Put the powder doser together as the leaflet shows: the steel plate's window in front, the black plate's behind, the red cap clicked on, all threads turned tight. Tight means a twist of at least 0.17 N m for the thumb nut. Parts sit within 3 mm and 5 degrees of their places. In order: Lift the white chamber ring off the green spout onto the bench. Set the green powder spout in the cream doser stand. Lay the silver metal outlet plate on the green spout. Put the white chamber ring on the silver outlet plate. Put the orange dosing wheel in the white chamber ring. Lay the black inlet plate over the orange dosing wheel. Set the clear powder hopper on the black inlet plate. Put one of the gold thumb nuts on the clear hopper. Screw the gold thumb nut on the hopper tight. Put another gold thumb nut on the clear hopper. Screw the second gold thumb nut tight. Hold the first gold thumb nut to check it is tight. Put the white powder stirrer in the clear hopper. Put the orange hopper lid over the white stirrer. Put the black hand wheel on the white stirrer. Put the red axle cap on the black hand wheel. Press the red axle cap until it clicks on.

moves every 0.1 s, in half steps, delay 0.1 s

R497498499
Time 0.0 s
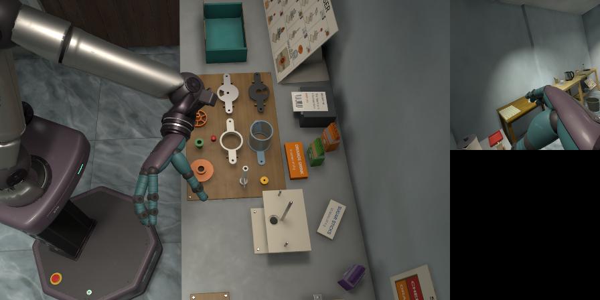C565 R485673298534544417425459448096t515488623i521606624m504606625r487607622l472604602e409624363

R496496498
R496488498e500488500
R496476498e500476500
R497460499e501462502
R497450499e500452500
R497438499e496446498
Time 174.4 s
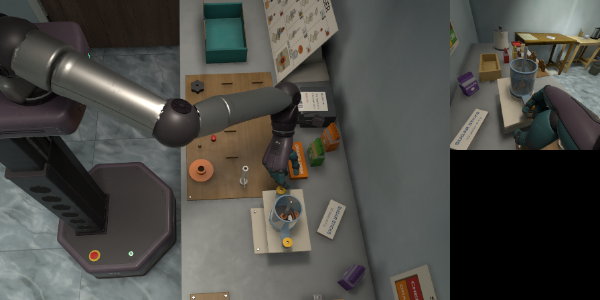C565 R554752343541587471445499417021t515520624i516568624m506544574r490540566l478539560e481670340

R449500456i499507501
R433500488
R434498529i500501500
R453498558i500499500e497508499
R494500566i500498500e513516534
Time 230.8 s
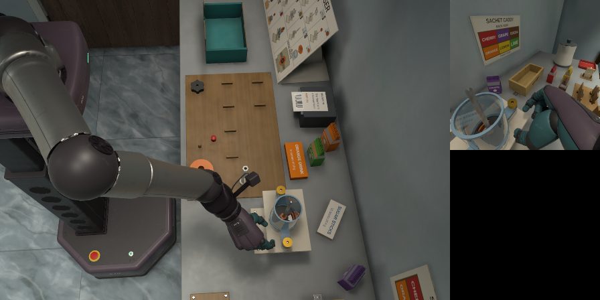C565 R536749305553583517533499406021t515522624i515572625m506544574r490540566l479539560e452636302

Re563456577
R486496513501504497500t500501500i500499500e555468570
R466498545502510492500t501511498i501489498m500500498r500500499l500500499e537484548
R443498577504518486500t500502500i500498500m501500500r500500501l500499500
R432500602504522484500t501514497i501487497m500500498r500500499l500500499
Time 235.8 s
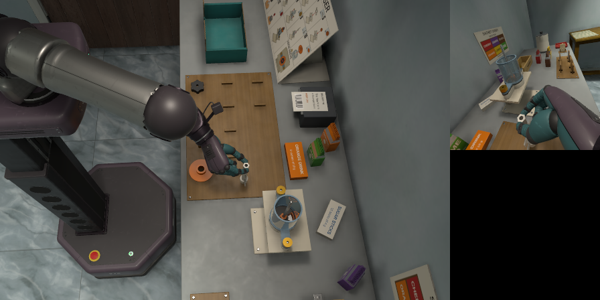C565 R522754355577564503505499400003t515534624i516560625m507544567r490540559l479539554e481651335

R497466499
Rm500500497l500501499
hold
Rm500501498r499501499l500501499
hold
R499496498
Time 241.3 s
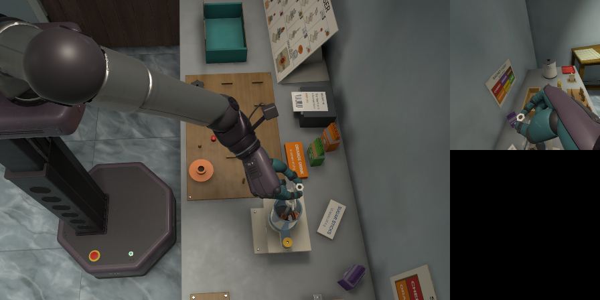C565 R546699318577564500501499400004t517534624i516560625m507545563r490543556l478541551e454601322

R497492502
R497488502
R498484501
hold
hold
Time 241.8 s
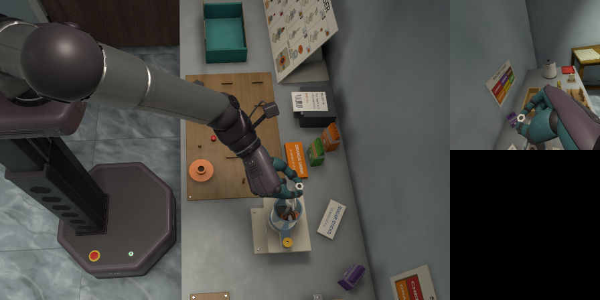C565 R546697318576565500501499400004t516534624i516560625m507545563r490543556l478541551e453600323

hold
hold
R499500498498498501500
R499504498
R499510498
R497512499
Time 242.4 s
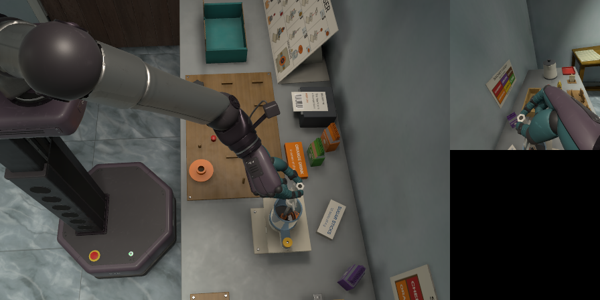C565 R547698318576565500501499400004t516534624i516560625m507545563r490543556l478541551e453600323

R497514499
R497512499
R498508501
hold
hold
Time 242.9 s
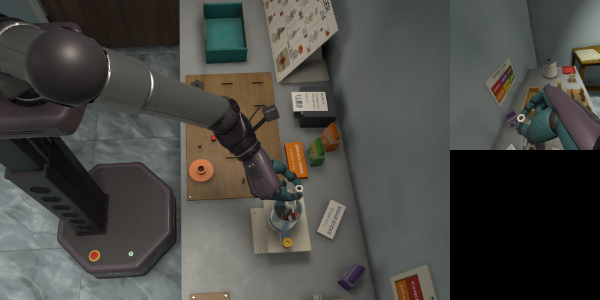C565 R547700318576565500501499400004t516534624i516560625m507545563r490543556l478541551e454602322

hold
R497508499
R497518499e506518490
R498538501e514532485
R498554501
R498570501
R497582502
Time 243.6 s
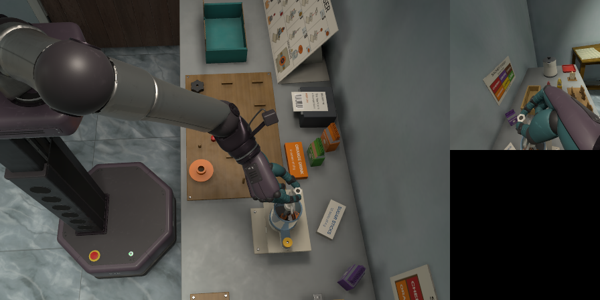C565 R547706318576565500501499400004t516534624i516560625m507545563r490543556l478541551e456606320

R497584502
R496578500500500500500
R498562501
R497546499
R497530499
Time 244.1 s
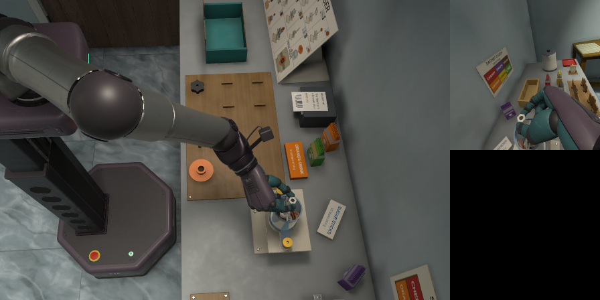C565 R547723318576565501502499400004t516534624i516560625m507545563r490543556l478541551e463620318

R497522499e505524493
R498518501
R498516501
R500510500
hold
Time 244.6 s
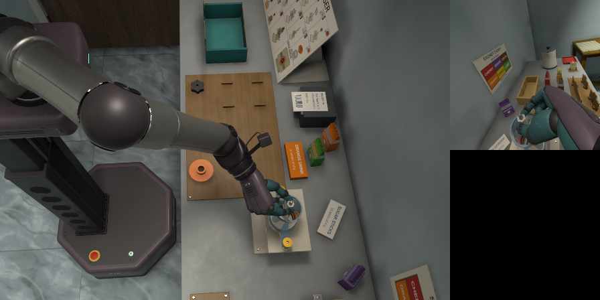C565 R547728318576565500502499400004t516534624i516560625m507545563r490543556l478541551e465625317

hold
Rt501509498i501491497
Rt500503499i500497499
Rt500499500i500501500
R498500501t500497500i500503500
Rt500495500i500505500
Rt500494500i499507500m500498503r500498504l500500503
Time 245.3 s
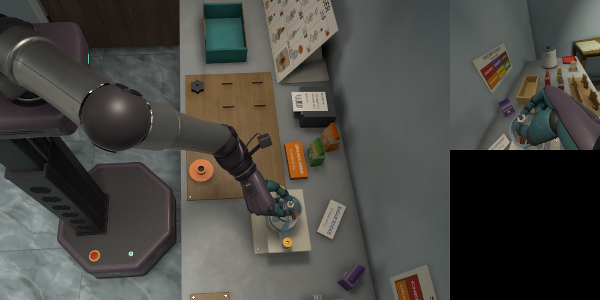C565 R547729318576565500502499400007t515532624i516561625m507545563r490543556l478541551e465625317

Ri499505500m500498505r500499503l500499503
Rm500499509r500498507l501498506
R494500501m499500508r500500504l500499503
R475502505r500500504
R451508512r500500502l500500502
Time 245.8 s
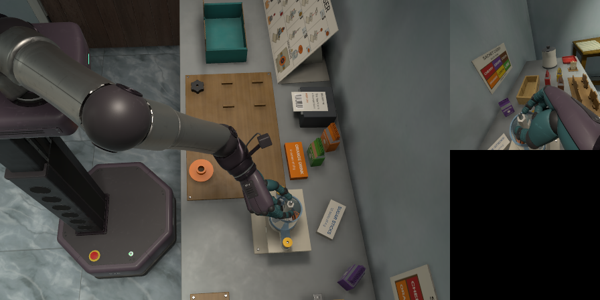C565 R546729318576565500502499400015t515526624i515568625m506543572r490541562l478540556e465626317

R423518526m500501501r500500502
R403530540r500500502
R392542556500498500500r500500502l501500502
R392550565500496500500t500494500i500506500m500500501r500499501e512548493
R395556570500490500500t500492500i500508500r500499501e516560495
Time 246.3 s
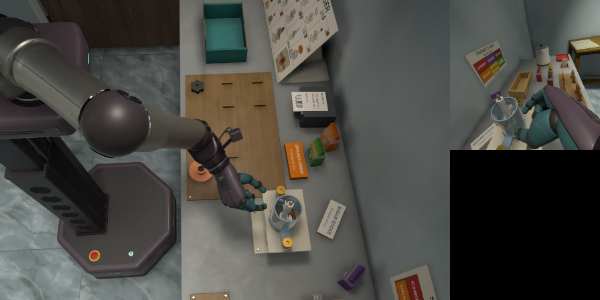C565 R529735325576565501502499400015t515526624i515568625m506544574r490541565l479540559e465627316

R400562570500486500500e518576499
R401566569502482499500t500496500
R403566568501480497500
R403570568501480497500
R405572567499478498500
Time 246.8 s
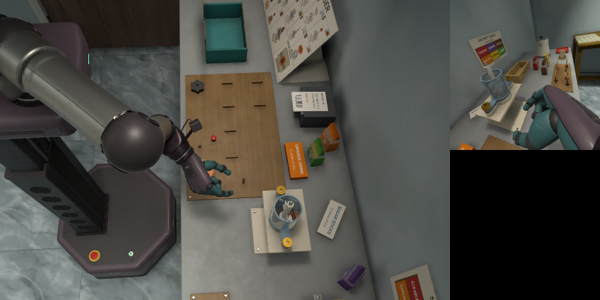C565 R508748340575565510513499401027t515518624i515576625m506544574r490540566l479540559e468643316

R406574566500476500500
R407576563500476500500
R409576558502476499500
R413574553502476499500
R427560542502478499500
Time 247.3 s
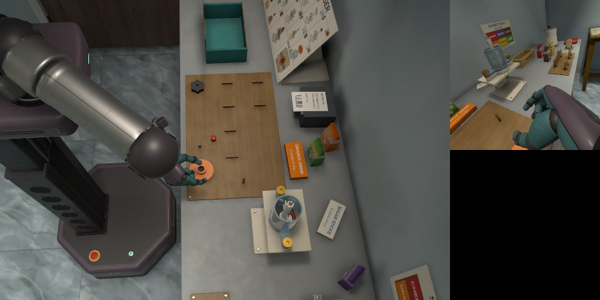C565 R488765355573564523530499405027t515518624i515576625m506544574r490540566l479540559e472666322

R445546529500484500500
R470526515499490498500
R485512506
hold
hold
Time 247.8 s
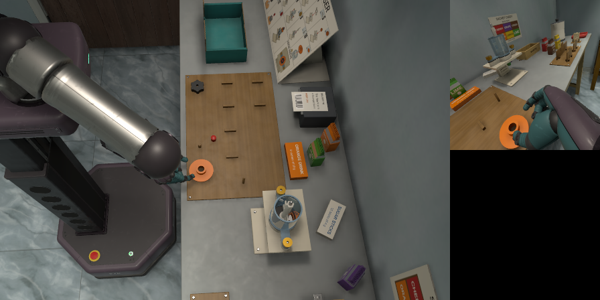C565 R479772360571564530539499408027t515518624i515576625m506544574r490540566l479540559e472679327

hold
R513510506
R526524513
R539538519
R539548519
R531548514e509522532
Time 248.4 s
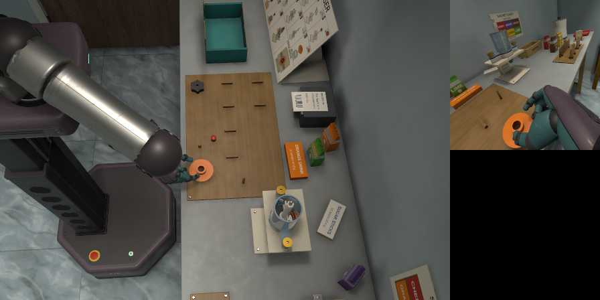C565 R484777362571564530539499408027t515518624i515576625m506544574r490540566l479540559e472681329

R522542510e515516542
R512526505e514510536
R505512501
hold
Rt500506500i500495500
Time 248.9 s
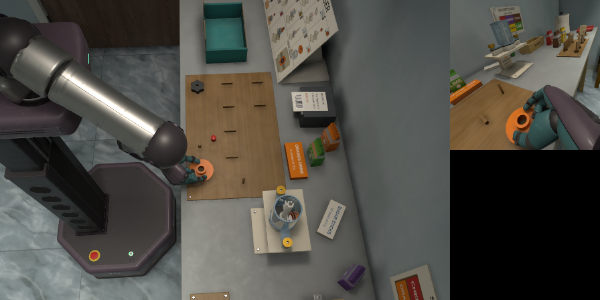C565 R488784364571564530539499408027t515518624i515576625m506544574r490540566l479540559e474684335

hold
Rt500506500i500495500
Rt500505500i500495500
Rt500504500i500495500
Rt500504500i500495500
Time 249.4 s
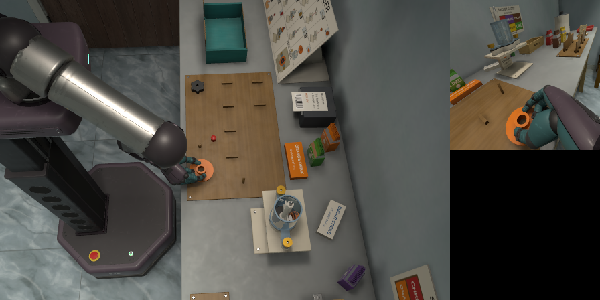C565 R488784364571564530539499408017t516525625i515570625m506543574r490540566l479540559e474684335

Rt500504500i500495500
Rt500503499i500496499
Rt500509498i501491498m500500497r500500498l500500498
Rt501514496i502486496r500500497
R498496501m500500497l501500497
R498484501t501515496i502485496m500500497r500500497
R498470501m500500497r500500497l501501498
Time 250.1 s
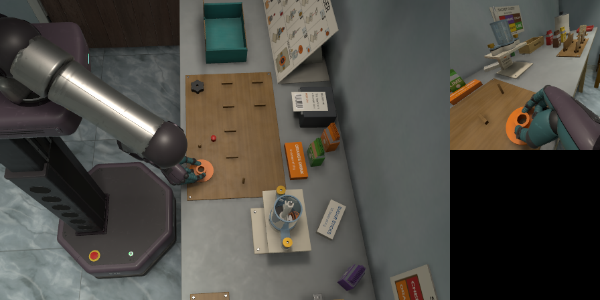C565 R488784364571564530539499408013t515527624i515567625m506544572r490540563l479540557e474684335

R499460498m500500497l500500498
R499458498m500500497r500500497l500500498
R499470498
R498484501m500500497r500501497l500500498
hold
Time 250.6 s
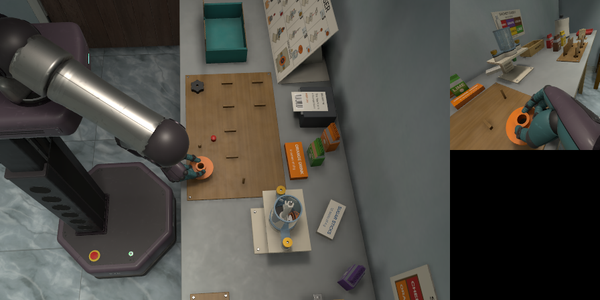C565 R488777364571564529539499408013t515527624i515566625m506544567r490540560l479540554e475679334

Rm500500497r500501498l500501498
hold
Rm500501498r499501498
hold
Rl500501499
R499500498
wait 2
R510482490
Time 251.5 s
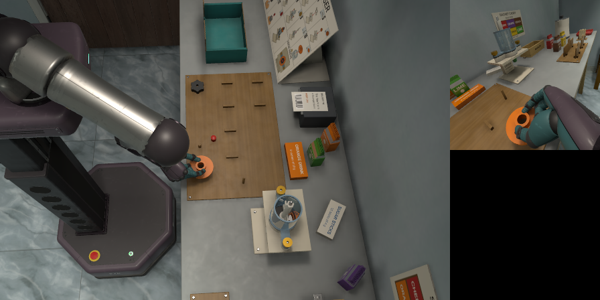C565 R488776364571564530539499408014t515527624i515566625m506545563r490542556l478542551e476678334

R523464480
R540438465
R549420453
R556406445
R557400439
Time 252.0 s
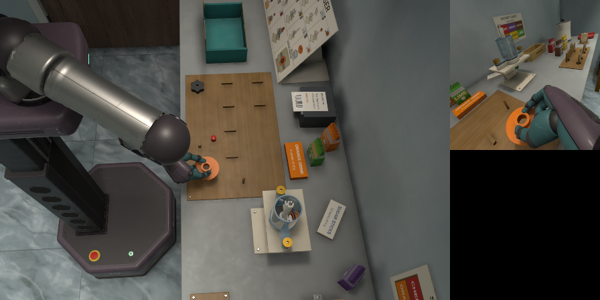C565 R494768359571564530539499408014t515527624i515566625m506545563r490542556l478542551e477667330

R559398438
R559398438
R561400437
R561402437
R562402436500498500500
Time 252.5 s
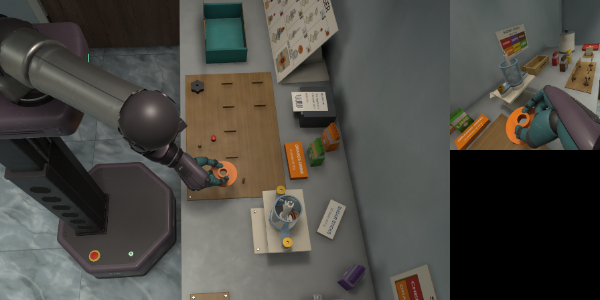C565 R507747346571564530539499408014t515527624i515566625m506545563r490542556l478542551e474637324

R565402437500496500500
R569406436500494500500
R573410434500490500500
R582418434500488500500
R589428434500486500500
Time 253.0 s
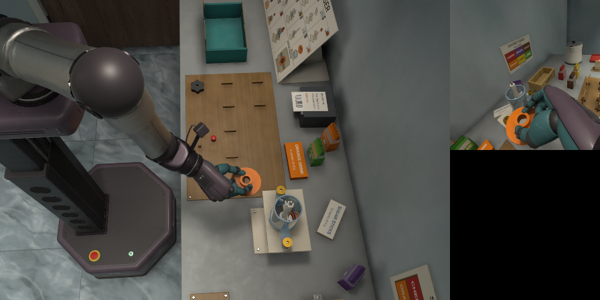C565 R522727332570564532542499409014t515527624i515566625m506545563r490542556l478542551e463611324

R597448439500484500500
R598468445500482500500
R585484455500486500500
R564494467500490500500
R534498483
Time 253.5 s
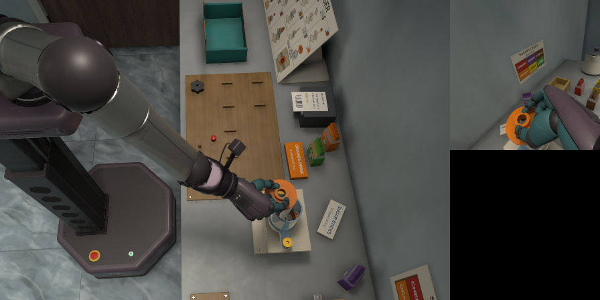C565 R542716320566564540553499415014t515527624i515566625m506545563r490542556l478542551e457606321

R514500492
hold
hold
hold
R497498502
R497500502
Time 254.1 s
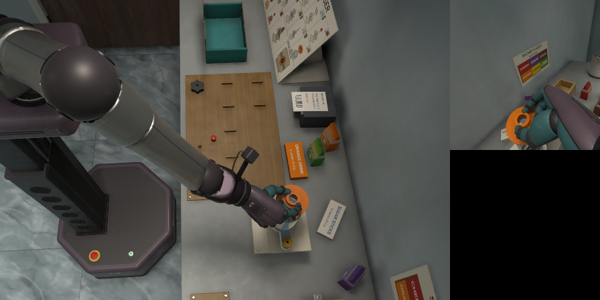C565 R547717317565564542554499416014t515527624i515566625m506545563r490542556l478542551e457608320

R498506501
R499514503
R499524503
R498530501
R497528499
R497522499
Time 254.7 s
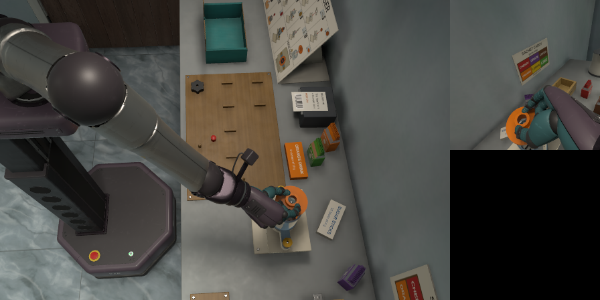C565 R547720318565564542555500416014t515527624i515566625m506545563r490542556l478542551e459611319

R498518501
R498518501
R498524501
R498528501
R498530501
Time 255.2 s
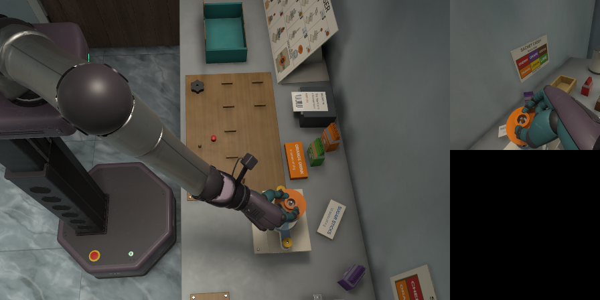C565 R547725317565564542554499416014t515527624i515566625m506545563r490542556l478542551e460615318

R497528502
R497522502
R497518502t503515496r500501500
R498510501
Rt502511497i501489497
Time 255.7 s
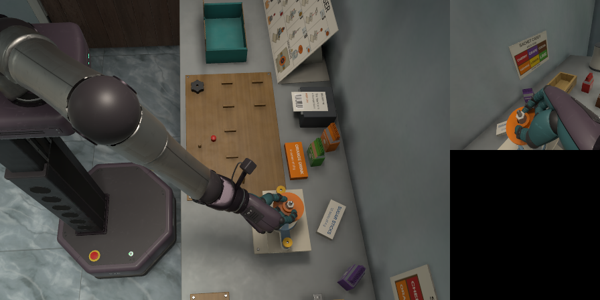C565 R547731318565564542554499416014t515527624i515566625m506545563r490542556l478542551e462620317

Rt499504499i500496499
Rt499499500i500501500r500499500
Rt499497500i500503500
Rt500495500i501505500
Rt500492500i501508500m500499505r500500503l501498502
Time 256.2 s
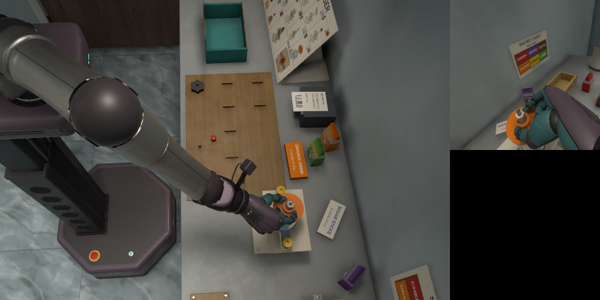C565 R547732318565564541554499416016t515525624i515568626m506545563r490542556l478542551e463621317

Rt500494500i500506500m500498507r500499504l501497503
Rm500498508r500499508l500499504
Rm500500506r500499506l500499503
Rm500501504l500500502
Rm500501503r500500502l500500502
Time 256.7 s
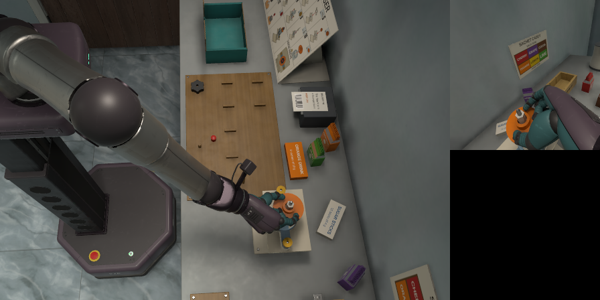C565 R547732318565564541554499416026t515518624i515576625m506543571r490540563l478540555e463621317

Rr500500502
Rl500500502
hold
Rl501500502
hold
hold
Rl500500501
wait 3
R478486501500498500500
R457476506500494500500
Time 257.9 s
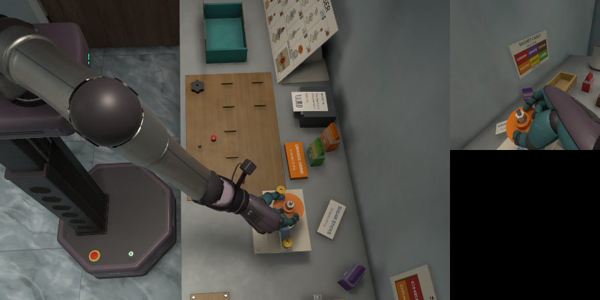C565 R547732318565564541554499416027t515518624i515576625m506544574r490540566l478539560e463621317

R430468522498486501500
R413470546498476501500
R409484571498470501500
R414498591498466501500t500495500i500505500
R424514604498466501500
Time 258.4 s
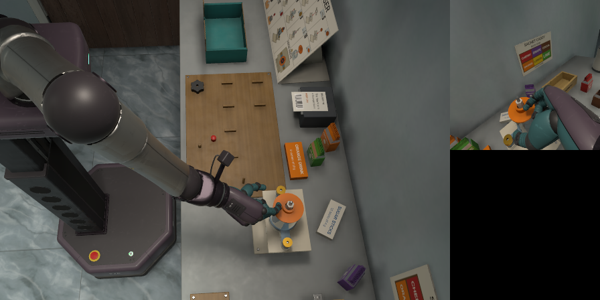C565 R533727324559565548564499423027t515518624i515576625m506544574r490540566l478539560e456613314

R433524611498466501500
R437532615498468501500
R442536615498470501500
R445540616498470501500
R449542615498472501500
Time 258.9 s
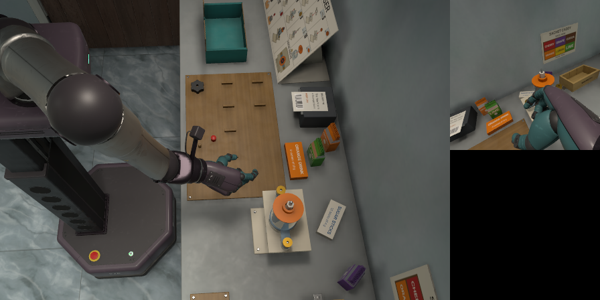C565 R518732348545567559580498440034t515513624i515580625m506544574r490540566l478539560e458616315

R451546614498472501500
R453548615498472501500
R453550615498472501500
R456552616498474501500
R456554616498474501500
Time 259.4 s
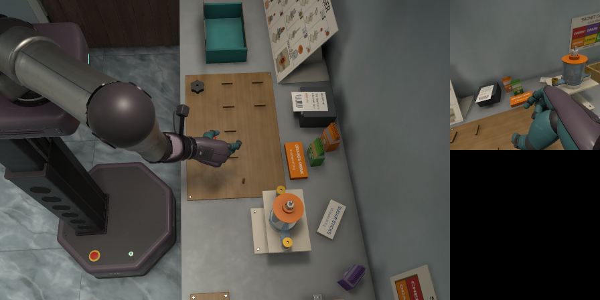C565 R509741370533568566590498456034t515513624i515580625m506544574r490540566l478539560e468628320

R458554615498476501500
R457556613498476501500
R457556613498476501500
R457558613498476501500
R460558614498476501500
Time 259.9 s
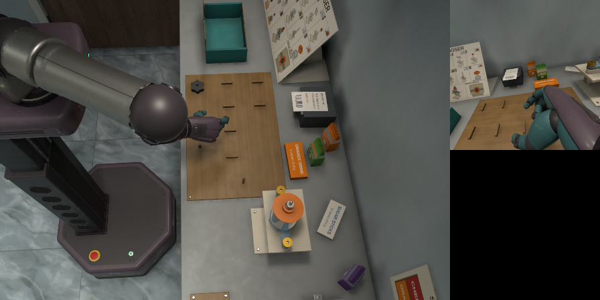C565 R499753395520569570596499474034t515513624i515580625m506544574r490540566l478539560e478644331

R459558612497474499500
R458560610497474499500
R457558608497476499500
R457554601498478501500
R462544582498480501500
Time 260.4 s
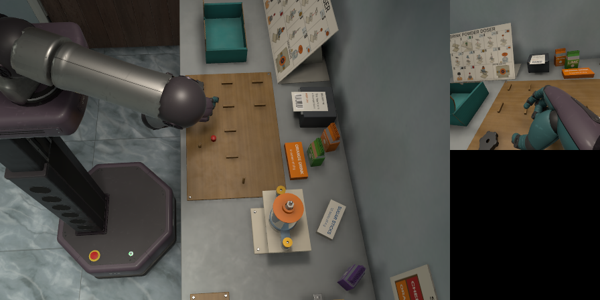C565 R489768422505570571600499494034t515513624i515580625m506544574r490540566l478539560e485660347

R470530559500484500500
R481516532500490500500
R492506514
hold
hold
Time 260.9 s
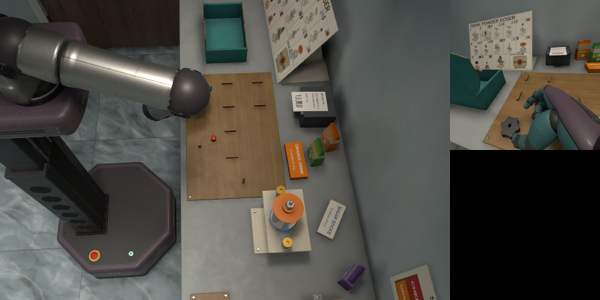C565 R484774434497571571600499505034t515513624i515580625m506544574r490540566l478539560e486667357

hold
hold
hold
R500498496
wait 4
R496510514
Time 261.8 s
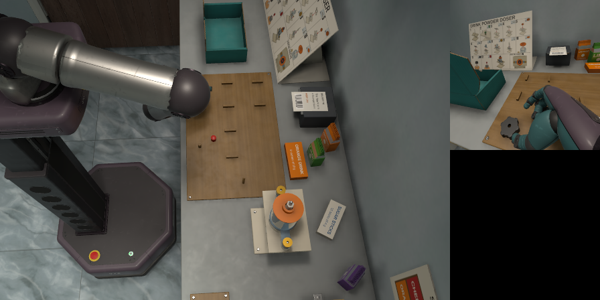C565 R484774434497571571600499505034t515513624i515580625m506544574r490540566l478539560e486667356

R495524531
R494538545500498500500
R495546547
R496548537
R494544526
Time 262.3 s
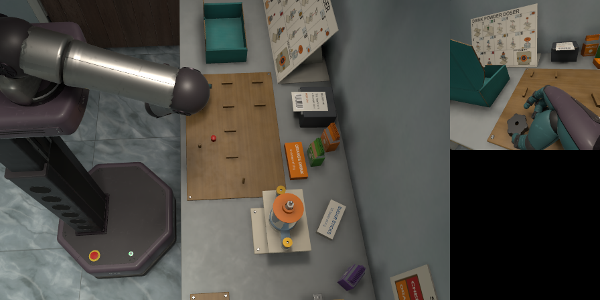C565 R483780440497571571600499505034t515513624i515580625m506544574r490540566l478539560e485673361

R496528514
hold
hold
Rt500506500i500495500
hold
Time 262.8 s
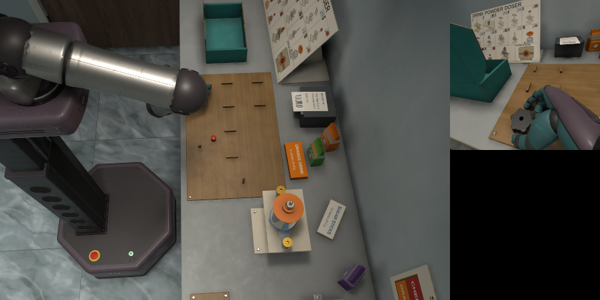C565 R483786444497571571600499506034t515513624i515580625m506544574r490540566l478539560e484679365

Rt500506500i500495500
Rt500504500i500495500
Rt500504500i500495500
Ri500498500
Rt500504499i500495499
Rt500509498i501490498m500500497r500500497l500500498
R499496498t501514497i502485497l501500497
R499484498m500500497r500500497
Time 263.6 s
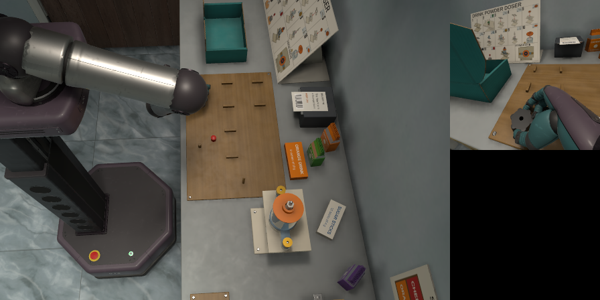C565 R483786444497571571600499506023t515520624i515573625m506544574r490540566l478539559e484678365

R499470498t501515497i501485497m500500497r500500497l501501497
R499458498i501486497m500500497r500500497
R497458499m500500497l500500498
R497468499t501512498i502488498m500500497r500500497l500500498
R497484499t501508499i501493499m500500497l500500498
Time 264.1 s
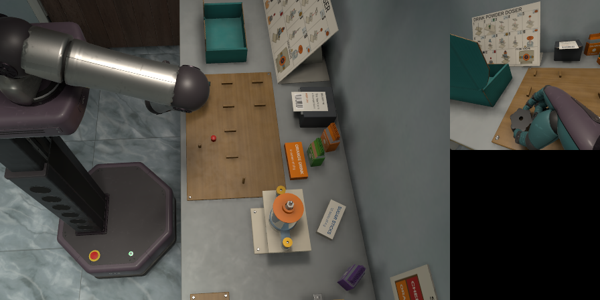C565 R483780444497571571600499505022t515521624i515572625m507544568r490540561l479540555e485674364

Rt501506499i501494499m500500497r500501498l500501498
Rm500501498
hold
R500498496t500507499r500502499
R504494479500502500500
